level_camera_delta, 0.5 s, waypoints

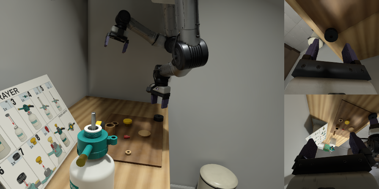R -142 75 1113, -16 91 -39, 92 28 29, 94. L 118 344 999, 0 100 0, -64 0 77, 67. Base. Camera 450, 2 29 96, 100 -8 0

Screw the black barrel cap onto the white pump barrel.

R500500500 L506577504500499500500 B500500500
